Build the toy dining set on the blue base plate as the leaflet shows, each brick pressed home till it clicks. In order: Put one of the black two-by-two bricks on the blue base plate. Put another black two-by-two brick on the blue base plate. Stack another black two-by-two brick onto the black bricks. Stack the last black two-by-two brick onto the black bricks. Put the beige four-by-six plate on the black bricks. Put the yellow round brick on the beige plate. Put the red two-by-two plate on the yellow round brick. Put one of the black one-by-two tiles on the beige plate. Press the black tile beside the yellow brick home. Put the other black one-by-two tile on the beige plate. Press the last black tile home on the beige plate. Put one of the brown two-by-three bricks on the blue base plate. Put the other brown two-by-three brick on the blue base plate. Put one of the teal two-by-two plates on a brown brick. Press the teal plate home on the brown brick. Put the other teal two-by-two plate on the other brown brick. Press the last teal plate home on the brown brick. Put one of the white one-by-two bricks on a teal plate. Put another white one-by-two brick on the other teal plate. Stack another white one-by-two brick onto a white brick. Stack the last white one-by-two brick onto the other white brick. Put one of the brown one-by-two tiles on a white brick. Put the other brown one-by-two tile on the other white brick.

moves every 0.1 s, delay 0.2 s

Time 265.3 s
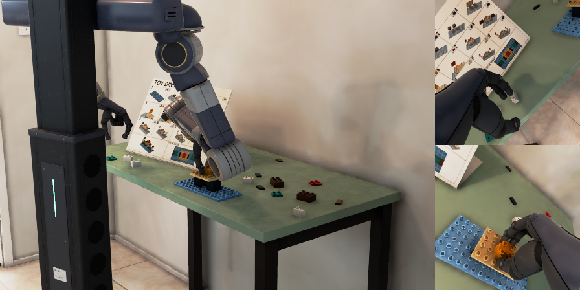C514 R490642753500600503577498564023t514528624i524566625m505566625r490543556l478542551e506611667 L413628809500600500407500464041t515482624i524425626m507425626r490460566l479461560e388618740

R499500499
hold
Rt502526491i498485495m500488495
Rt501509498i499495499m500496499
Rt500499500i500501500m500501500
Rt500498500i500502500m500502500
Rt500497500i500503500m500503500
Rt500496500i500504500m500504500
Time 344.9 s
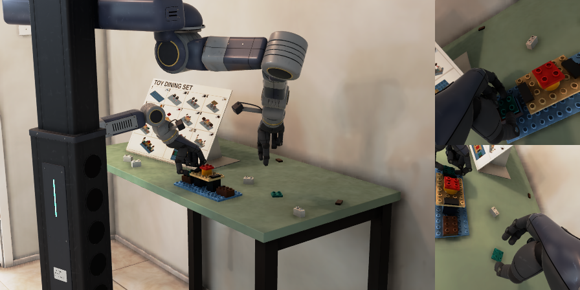C514 R534627729500600500498500600041t515519624i524575625m506574625r490540566l478539560e536541634 L478651769509598482423496436015t517475607i518433608m507456567r490458559l478459554e382618732

L498503500t500496498i501507498r500499498l500499498
L499504500i501506498m500500499l500500499
L499506500m500500501l500501500
L499507500i501507497
L499508500t499495498i501508497m500500499
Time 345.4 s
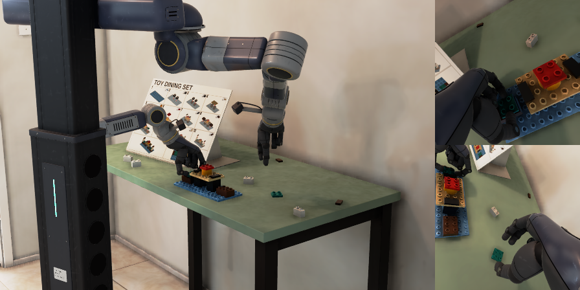C514 R533627729500600500498500600041t515519624i524575625m506574625r490540566l478539560e536541634 L478653769509598481423494436016t517475607i518433609m507455563r490457557l478458551e382618732

L499506500t499494498l500499499
Lt500493498i501508498
L498502500t500492497i501509497
L498500500
Lt499492497
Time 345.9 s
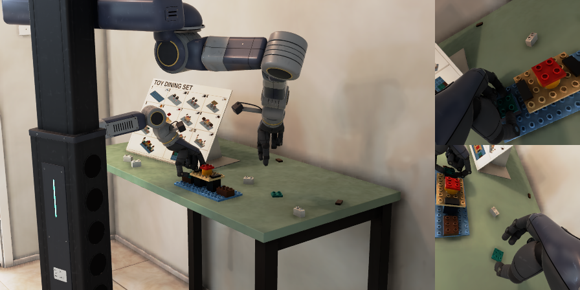C514 R533627729500600500498500600041t515519624i524575625m506574625r490540566l478539560e536541634 L478654769509598481423495436015t518475607i518434607m507455563r490457556l478458551e382618732

Li501509498
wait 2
Lt500494497i501507498
Lt500498499i500502499
Lt500501500i500499500
L499501499t500502500i500498500
Lt500504501i500497500
Lt499505501i499496500
Lt499505500i499493500m500501505r500501502l501502502
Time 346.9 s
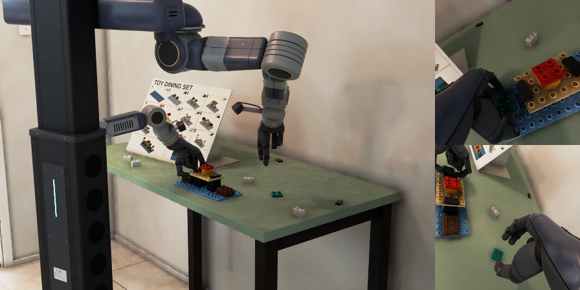C514 R534627729500600500498500600041t515519624i524575625m506574625r490540566l478539560e536541634 L478654769509598480423494436017t517476607i517433608m507455563r490457556l478458551e382618732

Lt499502499i499495500m500502507r500502506l500501503
Lm500501509r500501505l501502506
Lr500501503l500501503
L499498500t500500499m500499504r500500502l501502503
L499493500r500500502l501501503
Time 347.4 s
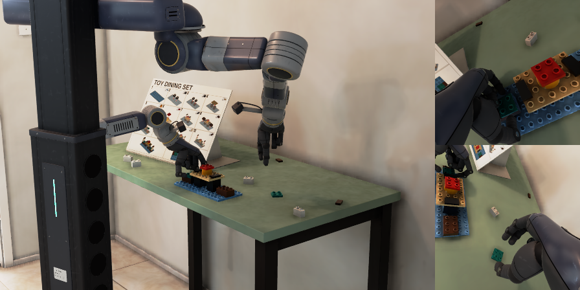C514 R534627729500600500498500600041t515519624i524575625m506574625r490540566l478539560e536541634 L478654769509598480423494436025t516481607i516425608m507457570r490459561l478460554e382618732

L498488499501500500500r500500502
L492489495505500501500r500500502
L487494491508499502500r500500502l500500501
L487500490507499501500
L490504493505500501500r500501501
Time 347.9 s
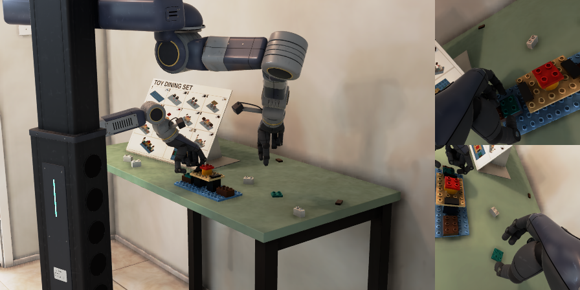C514 R534627729500600500498500600041t515519624i524575625m506574625r490540566l478539560e536541634 L477650768508598484423496436025t516481606i516425608m507456574r490459564l479461559e382617731

L495506497503500501500
L498508499
L498509500
L498511499i500500501
L498511499
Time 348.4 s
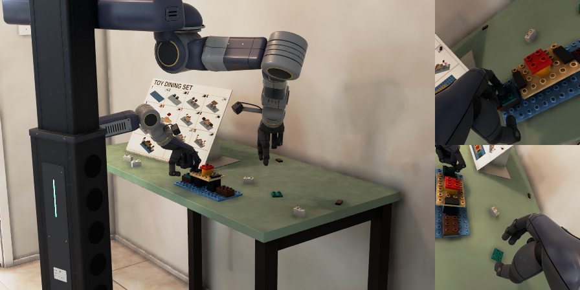C514 R534627729500600500498500600041t515519624i524575625m506574625r490540566l478539560e536541634 L473652766507599493424500435025t516481606i516426607m507456574r490460566l479461559e377616726

L497511499
Li499498504
L496509498
L496503498i499497505
L496496498i499497505
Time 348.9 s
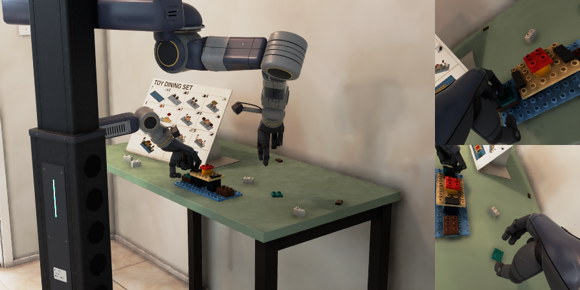C514 R533627729500600500498500600041t515519624i524575625m506574625r490540566l478539560e536541634 L474653766509599494424503435024t516481606i517428605m507456574r490460566l479461559e377616725

L497497499i499497504
L499499500
hold
Li500499500
hold
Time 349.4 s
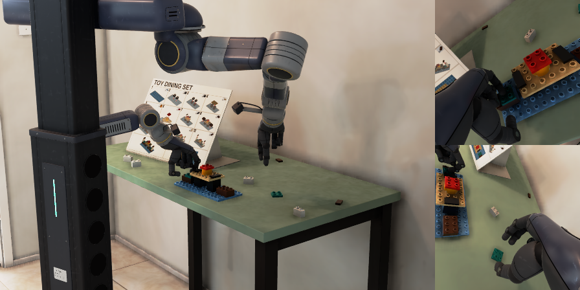C514 R534627729500600500498500600041t515519624i524575625m506574625r490540566l478539560e536541634 L473651765507599492424500435025t516481606i516425610m507456574r490460566l479461559e377617726

Li500500499
hold
Li500500499
hold
Rt500497501i500504501m500497499 Li500501499
Rt500488502i498513502m499484489
Rt500478501i495521501m499473471
Rt500474498i495525497m500476461
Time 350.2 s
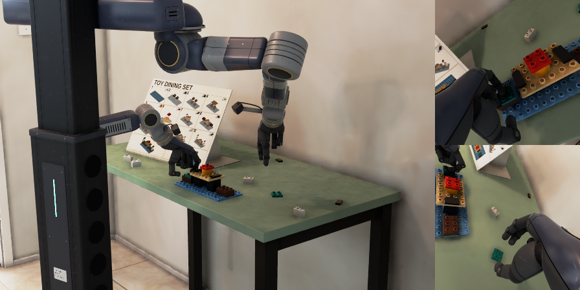C514 R534627729500600500498500600043t515517625i524577626m506572624r490540566l478539560e536541634 L473651765506599492424500435025t516481606i516425608m507456574r490460566l479461559e377617726

Rt500481497i494517496m501486467
Rm501497480
Rt500496499m501499490
Ri499501500m500500495
Rm500499497
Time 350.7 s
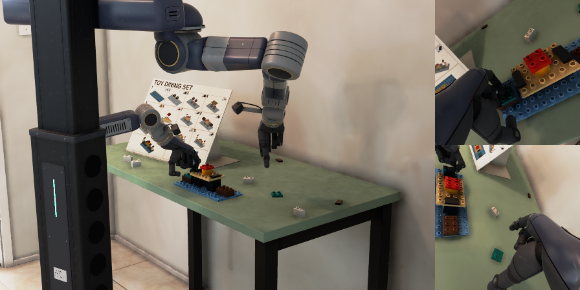C514 R534627729500600500498500600071t515489623i516605624m506544578r490540566l478539560e536541634 L473651765506599492424500435025t516481606i516426608m507456574r490460566l479461559e377617726

hold
Rt500503501i500497501 L498498500
R499499500500503500500t500511502i500489502 L498492500
R500498501500506501500t500511501i500489501 L497484501
R501499502500510501500t500512500i500487497 L491473506500501500500
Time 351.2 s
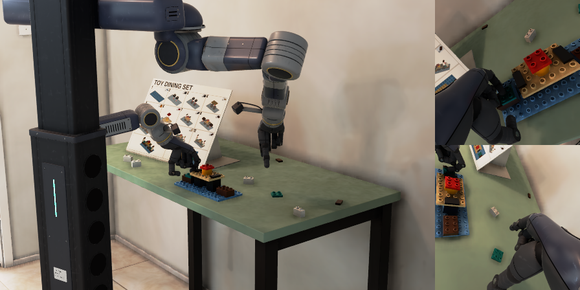C514 R534627729500600500499500600069t515489624i515604624m506543574r490540566l478539560e536541634 L473651765506599492424500435025t516481606i516426608m507456574r490460566l479461559e377616726

R502500503500513501500t500508497i500489491 L482466512501503500500
R502500503500516502500t500509491i501486483 L473468518501505501500
R503500503500518502500t501512483i501489486 L465474524501506501500
R504501503501518501500t501510485i500497492 L461479527501506501500
R504502503501518501500t500504492i500497498 L459483528501506501500
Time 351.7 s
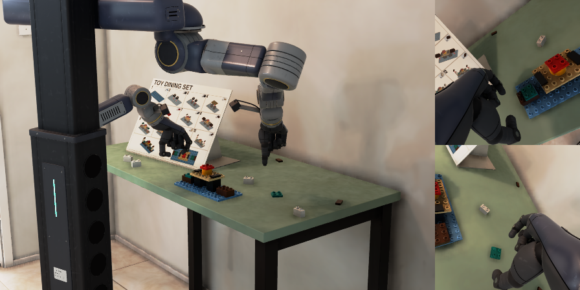C514 R535628730496600500523500597038t515508619i516580612m506543574r490540566l478539560e535547632 L464635772505600493421500439025t516481606i516426608m507456574r490460566l479461559e378617726

R503502504501518502500t500504497 L458487529502507502500
R503503504501518502500t499502499i500498499 L458490530502507502500
R503504503501518501500t500508498i501493498m500500498r500500498l501501498 L458493531502507501500
R503504503501518501500t500501499i500499500m500501500r500499500l501500500 L457494530502507501500
R502504503501518501500i500501501m500500501r500500501e492526508 L456496530502507502500
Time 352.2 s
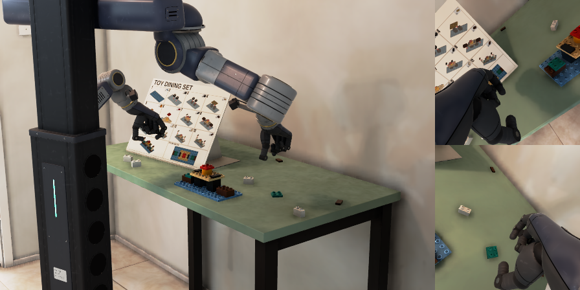C514 R538629733494600504555500584027t516518607i516575607m506543574r490540566l478539560e529565630 L441628789503600496414500449025t516481606i516426608m507456574r490460566l479461559e382617724

R503505503501518501500r500500501l500500501 L457498530502507502500
R503507503501518501500 L462500527502507501500
R503508503502518501500 L467501522501506501500
R503509503502517501500 L476502516501504501500
R503510503501517501500 L485503510
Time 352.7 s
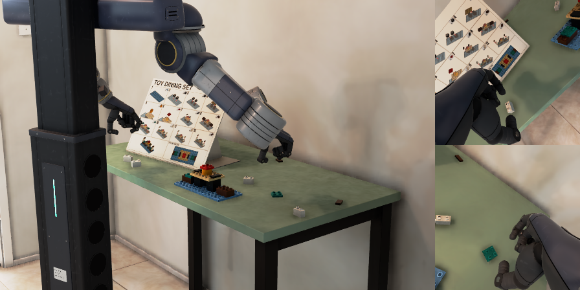C514 R540633735493599509580500559026t516518606i516575608m506543575r490540566l479539560e523581634 L419626805501600499408500461025t516481606i516426608m507456574r490460566l479461559e388618735

R502513503501518501500 L492502504500501500500
R503515503502518501500
R503520503502518500500e487520515
R503524503502517500500e487519515
R502529502502514500500e486517513
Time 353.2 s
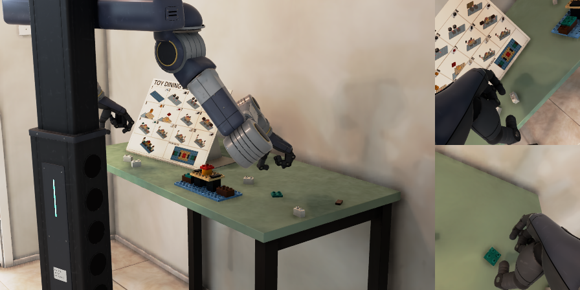C514 R542640737495599515596500528026t516518606i516575608m506543575r490540566l479539560e516594642 L413627809500600499407500464025t516481606i516426608m507456574r490460566l479461559e389618741

R501533501501510500500
R500527500500506500500
R500517500
R499508499
R499502499
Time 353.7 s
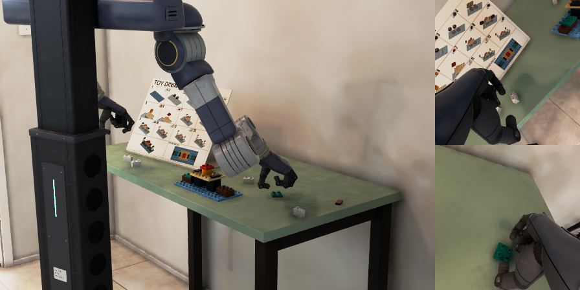C514 R543655738498599517600500508026t516518606i516575608m506543575r490540566l479539560e509603648 L413627809500600500407500464025t516481606i516426608m507456574r490460566l479461559e389618741

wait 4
R500499500
hold
hold
hold
R500501499
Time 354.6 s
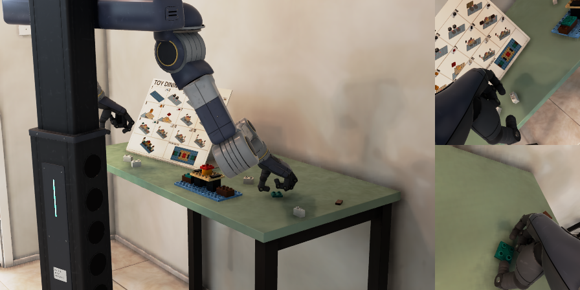C514 R543657738498599517600500509026t516518606i516575608m506543575r490540566l479539560e509603648 L413627809500600500407500464025t516481606i516426608m507456574r490460566l479461559e389618741

R500502499501501500500
R499503499
R499504500
R499504500
R499504500
R500503499
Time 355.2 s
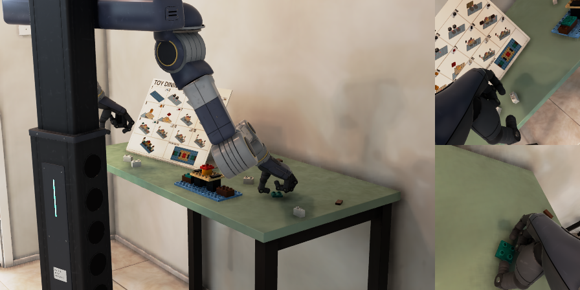C514 R544658738498598518600500508026t516518606i516575608m506543575r490540566l479539560e508603648 L413627809500600500407500464025t516481606i516426608m507456574r490460566l479461559e389618741

R500502499
R499502499
R499502500
R499502500
R499503499
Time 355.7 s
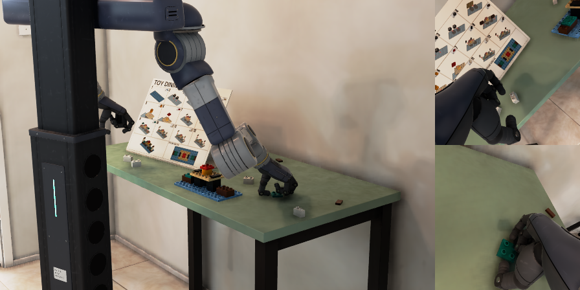C514 R544660738498598518600500508026t516518606i516575608m506543575r490540566l479539560e508604648 L413627809500600500407500464025t516481606i516426608m507456574r490460566l479461559e389618741

R500500500t501500500
Rt501500501
R499500499t500500501i499501500
Rt500500501
hold
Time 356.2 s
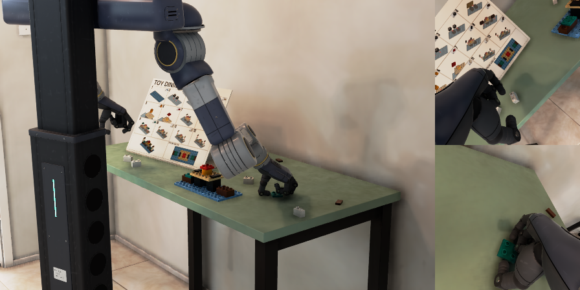C514 R544660738498598518600500508026t517518606i517575607m506543575r490540566l479539560e508604649 L413627809500600499407500464025t516481606i516426608m507456574r490460566l479461559e389618741

Rt499499500
Rt499500500i500499500
Rt500504500i501495500
hold
Ri500495500
Rt500502500i500495500
Ri501495500
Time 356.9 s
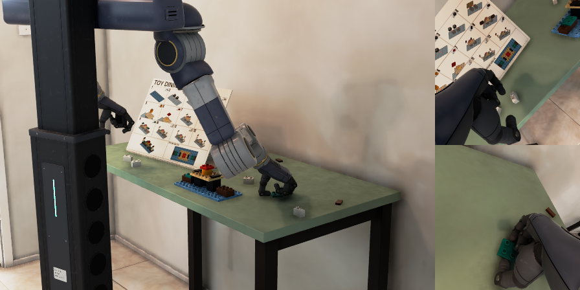C514 R543660738498598518600500508021t517521606i517572607m506543575r490540566l479539560e508604648 L413627809500600500407500464025t516481606i516426608m507456574r490460566l479461559e389618741

Rt500503500i501495500
Rt500502500i500500501
Ri500499499m500500499r500500499l500500499
Rt500502499i500498498m500500497r500500497l500500497
Rt500503499i500495498
Rm500500497r500500497l501500497
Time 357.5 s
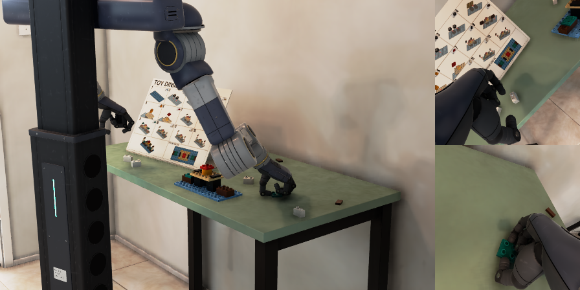C514 R544660738498598518600500508016t517524607i517567608m506543574r490540566l479539559e508604648 L413627809500600500407500464025t516481606i516426608m507456574r490460566l479461559e389618741

Rm500500497r500500497l501501498
Rm500500497r500500497l501501498
Rm500500497r500501498l500501498
hold
R500497500m500501498r500501498
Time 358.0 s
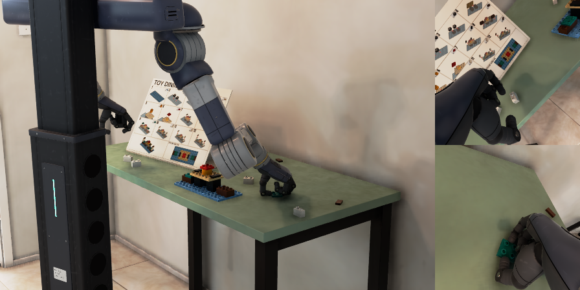C514 R543660738498598518600500508016t517525607i517567608m506543569r490540561l479540555e508604648 L413627809500600500407500464025t516481606i516426608m507456574r490460566l479461559e389618741

R499493500
R496487500500499499500
R491483499500496499500
R480482499500492500500i501496499e509490491
R469483499500487500500t500501499r499500501e520481489
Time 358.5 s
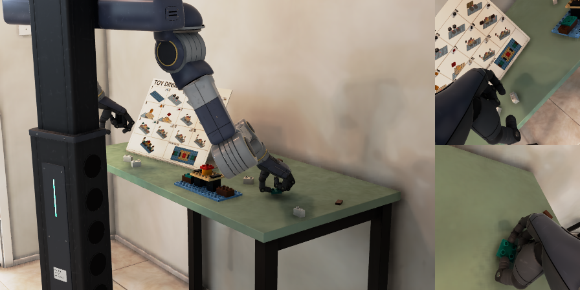C514 R542656738499598518600500509016t517525607i517567608m506544567r490541559l479540554e508603648 L413627809500600499407500464025t516481606i516426608m507456574r490460566l479461559e389618741

R461487499500483500500m500500501e521480489
R457491500500482500500i500497499r500500501l500500501e523479494
R456494500500482501500e523480499
R457497500500481501500e517485501
R460499499500483500500
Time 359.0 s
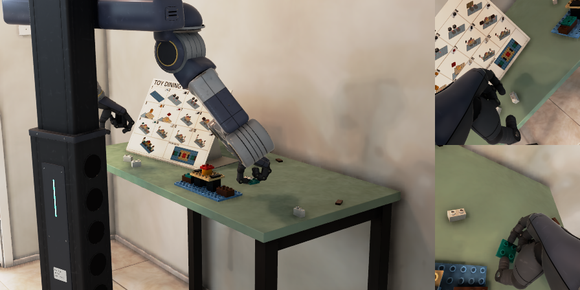C514 R523649738494598517593499537016t517525607i517567608m506544567r490541560l478540554e518594643 L413627809500600500407500464025t516481606i516426608m507456574r490460566l479461559e389618741

R464501499500485500500
R473504499500489501500
R484506500500493501500
R493505500
R498502499500499500500
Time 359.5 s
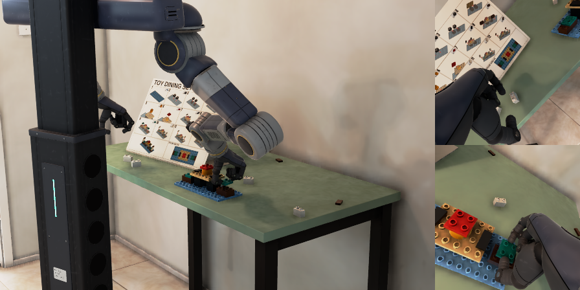C514 R504650738489598514580500561016t518525607i517567608m506544567r490541560l478540555e523590644 L413627809500600500407500464025t516481606i516426608m507456574r490460566l479461559e389618741

hold
hold
hold
R500500500499500504500t499504498i501495498
R500500501498499507500t499505498i501493498m500500498r500501498l500500498
R500501500498499505500t499506497m500500497l500501498
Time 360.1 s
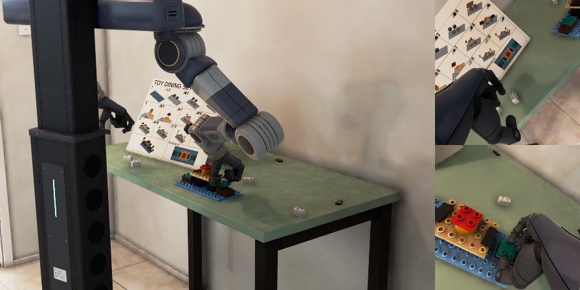C514 R503651738488598514578501562016t517525607i517567608m506544567r490541560l478540555e524589644 L413627809500600500407500464025t516481606i516426608m507456574r490460566l479461559e389618741

R500503500t500503498i501495498r500501497
R500503500
R499502499i501494498r500500499
R499504499
R499506499
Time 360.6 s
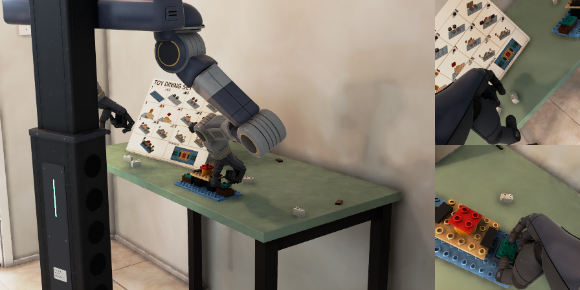C514 R503652739482598511578507563016t517525607i517567608m506544565r490542557l478541553e525589645 L413627809500600500407500464025t516481606i516426608m507456574r490460566l479461559e389618741

R500506499t499504498
R500506500i501494498l501500499
Rt499505498i501493498m500500499r499501499
Rt500506498l500500499
R500502499t500507498i501492498
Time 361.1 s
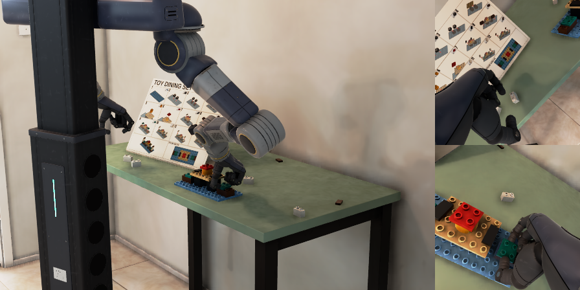C514 R503654739482598512577507563015t517525606i518566607m506544565r490542557l478541553e524589645 L413627809500600500407500464025t516481606i516426608m507456574r490460566l479461559e389618741

R500500499m500501499
Rt500508497l500500499
Rr500500499
hold
hold
Rt500506497i501494498
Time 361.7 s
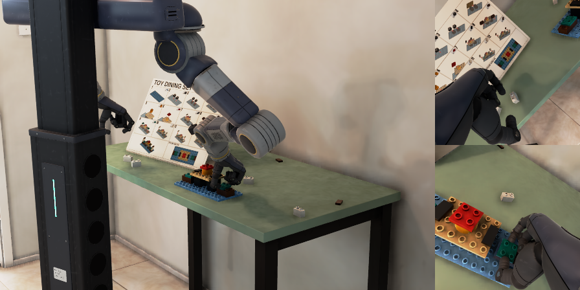C514 R503654738482598512578507563016t517525607i517566607m506545563r490543556l478541551e524589645 L413627809500600500407500464025t516481606i516426608m507456574r490460566l479461559e389618741

Rt500502499i500498499
Rt500499500i500501500
Rt500497500i500502500
Rt500496500i500503500
Rt499495500i499504500
Rt499496500i499506500m500499505r500498503l501498502
Rm500498507r500498506l501498505
Rt500500499m500498507r500499505
Rm500500506r500500503
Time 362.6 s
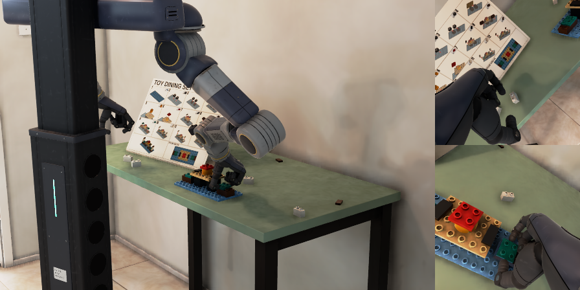C514 R503654738482598511578507563024t517520607i517571607m506545564r490542556l478541551e524589645 L413627809500600500407500464025t516481606i516426608m507456574r490460566l479461559e389618741

R499498500m500500504r500500502l500501503
R499492500m500500503r500500502
R498487498r500500502l500500502
R493489493499500496500r500500502
R488494489498501492500r500500502l501500501
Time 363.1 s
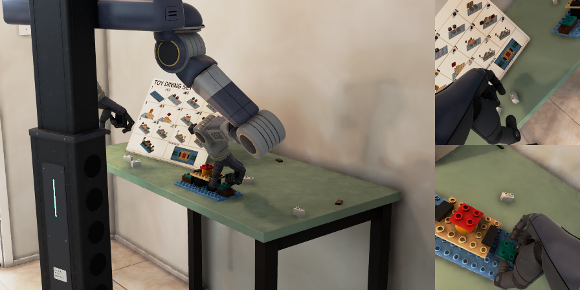C514 R503653739482598512578507563024t517520606i516574607m506543573r490541563l478540557e525589645 L413627809500600500407500464025t516481606i516426608m507456574r490460566l479461559e389618741

R488500490498501492500r500500502l501500501e499507510
R491504493498501494500e505503513
R495507496r500499501l500499501e509499513
R498508498499500499500e511495513
R499509499i500500501e515492516
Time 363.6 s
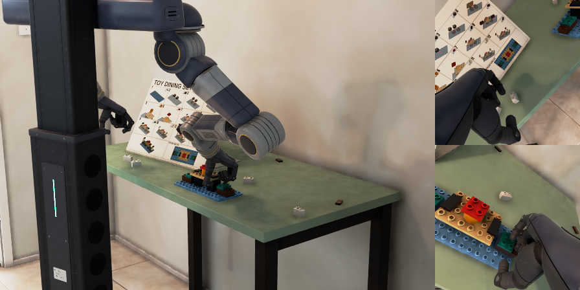C514 R499650734493599509579500561024t517520606i516574607m506543574r490541565l479540559e525591648 L413627809500600500407500464025t516481606i516426608m507456574r490460566l479461559e389618741

R499511499e517490520
R499510498e517490520
R499510498i499501503e514491519
R498510498i499501504e508495512
R498509498i499502505
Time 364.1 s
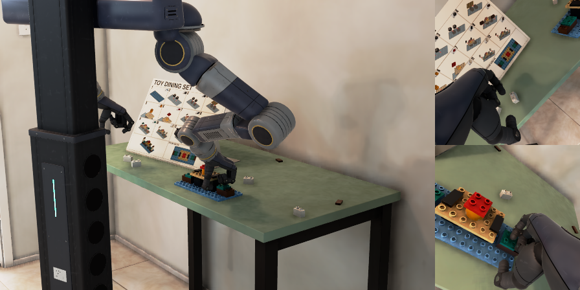C514 R499653735495599510579498561024t517520606i517573604m506543574r490540566l478539560e534585659 L413627809500600500407500464025t516481606i516426608m507456574r490460566l479461559e389618740

R498502498i499502506
R498495498
R499496498i499502505
hold
Ri500501500
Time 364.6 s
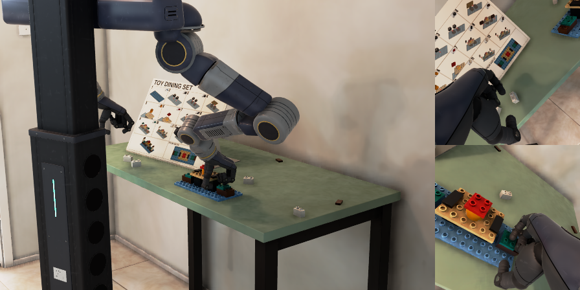C514 R499651734495599509579499561024t517520606i516574609m506543574r490540566l478539560e535584660 L413628809500600499407500464025t516481606i516426608m507456574r490460566l479461559e389618740

hold
Ri500500498
Ri500500498
hold
R500498499t499498501i500501499
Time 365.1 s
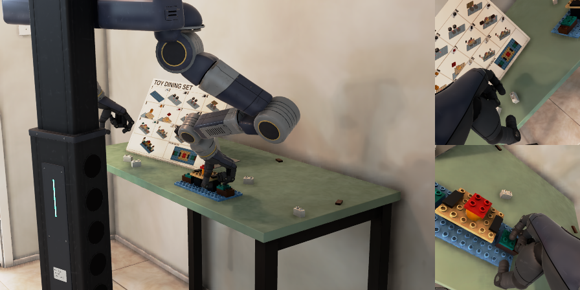C514 R499651734494599508579500562025t517520606i516575610m506543574r490540566l478539560e535584659 L413627809500600500407500464025t516481606i516426608m507456574r490460566l479461559e389618740

R501494498500501500500
R503491497500504500500
R509492493500509500500
R515495488500513499500
R519497485499516499500
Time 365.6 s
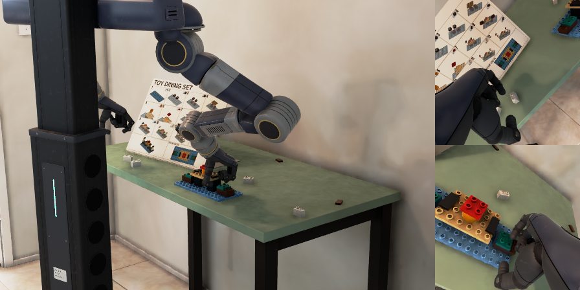C514 R500649733494599508581500559027t516518607i516576608m506543574r490540566l478539560e535583658 L413627809500600500407500464025t516481606i516426608m507456574r490460566l479461559e389618740

R520498485499518499500
R520499485499518499500
R520499485499518500500
R520499485499518500500
R520499484498518499500e493503491
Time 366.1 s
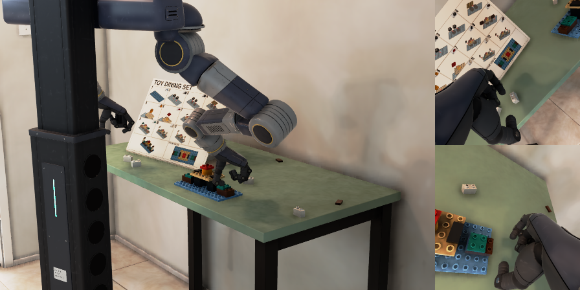C514 R510647726498600508595500532027t516518607i516576608m506543574r490540566l478539560e532584651 L413627809500600500407500464025t516481606i516426608m507456574r490460566l479461559e389618740

R520499484498518499500e493503492
R521500485499518500500e492504491
R521500485499518500500
R520500485499517500500
R520500485499518500500
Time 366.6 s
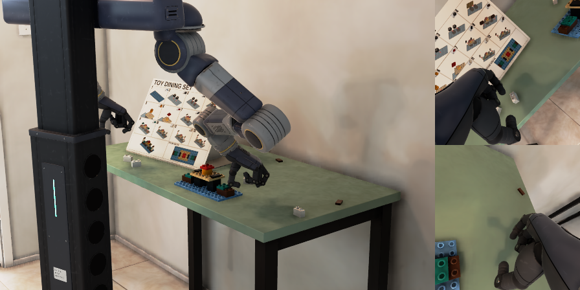C514 R522647717500600506600500497027t516518607i516576608m506543574r490540566l478539560e527586644 L413627809500600499407500464025t516481606i516426608m507456574r490460566l479461559e389618740

R520500485498518500500
R520500485498518500500
R521501485499518500500
R521501485499518500500
R520501485499517500500
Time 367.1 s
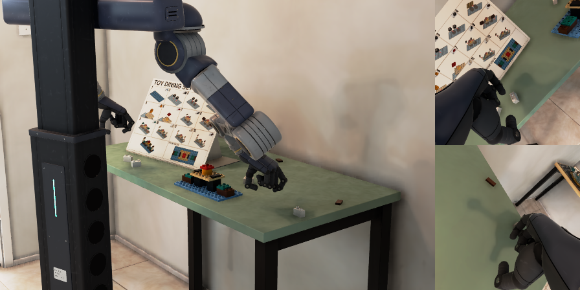C514 R535648708501600503592500460027t516518607i516576608m506543574r490540566l478539560e520590640 L413627809500600500407500464025t516481606i516426608m507456574r490460566l479461559e389618741

R520501485499517500500
R520502485499518500500e496505503
R521503485499518500500e498505505
R521503486499517501500e498505505
R518504487499516501500e498505505
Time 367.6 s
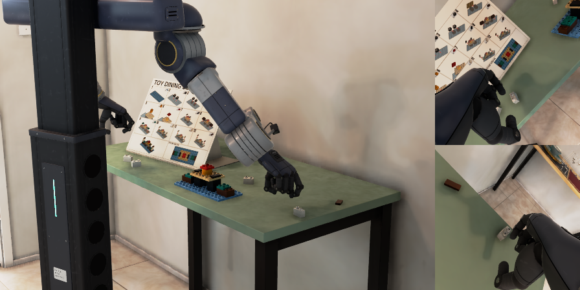C514 R545649701501600501575500434027t516518607i516576608m506543574r490540566l478539560e517593641 L413627809500600500407500464025t516481606i516426608m507456574r490460566l479461559e389618741

R514505489500513500500
R509506492500508500500
R504507495500505500500
R501505498
hold
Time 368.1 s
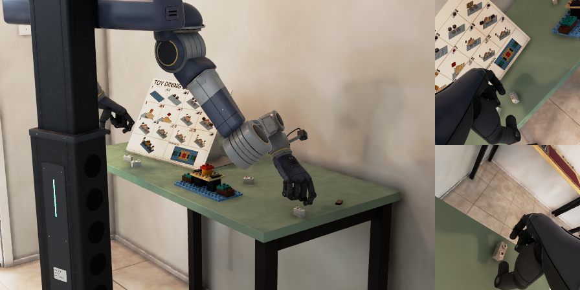C514 R555651694500600500555500416027t516518607i516576608m506543574r490540566l478539560e516596643 L413627809500600500407500464025t516481606i516426608m507456574r490460566l479461559e389617740

hold
R499503500
R498507499
R498509499499500499500
R499509499t500502500
